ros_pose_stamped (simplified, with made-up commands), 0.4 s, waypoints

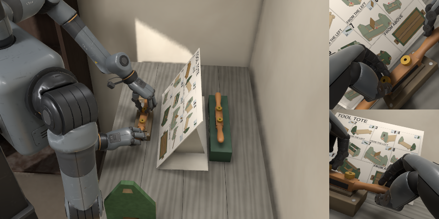R 388 -54 65, 69 -7 -72, 51 -65 55, 20, tips 17 28 124, 25 63 125, 6 66 125, -13 41 65. L 508 33 79, -1 1 -100, -43 90 1, 13, tips 16 -32 122, 25 -60 123, 6 -62 123, -13 -42 57. Base. Camera -188 -746 1063, 53 50 -69, 69 -72 0
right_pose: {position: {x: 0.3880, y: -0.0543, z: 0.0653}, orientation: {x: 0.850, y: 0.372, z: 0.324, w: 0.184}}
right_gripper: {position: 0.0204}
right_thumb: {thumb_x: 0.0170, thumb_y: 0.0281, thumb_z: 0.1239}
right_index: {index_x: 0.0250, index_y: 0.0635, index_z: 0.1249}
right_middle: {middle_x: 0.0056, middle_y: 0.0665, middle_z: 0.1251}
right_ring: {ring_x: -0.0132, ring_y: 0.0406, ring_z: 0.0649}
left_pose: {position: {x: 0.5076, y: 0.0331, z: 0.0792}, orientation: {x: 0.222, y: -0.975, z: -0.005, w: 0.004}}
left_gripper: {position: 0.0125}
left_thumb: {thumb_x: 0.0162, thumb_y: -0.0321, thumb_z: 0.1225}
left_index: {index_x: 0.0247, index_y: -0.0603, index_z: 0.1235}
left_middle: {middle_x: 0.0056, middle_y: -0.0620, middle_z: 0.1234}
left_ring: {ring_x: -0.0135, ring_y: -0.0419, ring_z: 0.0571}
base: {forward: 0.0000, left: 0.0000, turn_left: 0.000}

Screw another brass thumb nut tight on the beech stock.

right_pose: {position: {x: 0.3881, y: -0.0545, z: 0.0652}, orientation: {x: 0.850, y: 0.372, z: 0.325, w: 0.183}}
right_gripper: {position: 0.0186}
right_thumb: {thumb_x: 0.0172, thumb_y: 0.0296, thumb_z: 0.1234}
right_index: {index_x: 0.0249, index_y: 0.0633, index_z: 0.1249}
right_middle: {middle_x: 0.0056, middle_y: 0.0645, middle_z: 0.1244}
right_ring: {ring_x: -0.0132, ring_y: 0.0406, ring_z: 0.0643}
left_pose: {position: {x: 0.5072, y: 0.0342, z: 0.0786}, orientation: {x: -0.219, y: -0.976, z: -0.003, w: 0.005}}
left_gripper: {position: 0.0000}
left_thumb: {thumb_x: 0.0186, thumb_y: -0.0517, thumb_z: 0.1153}
left_index: {index_x: 0.0238, index_y: -0.0518, index_z: 0.1207}
left_middle: {middle_x: 0.0056, middle_y: -0.0530, middle_z: 0.1194}
left_ring: {ring_x: -0.0134, ring_y: -0.0422, ring_z: 0.0567}
base: {forward: 0.0000, left: 0.0000, turn_left: -0.001}
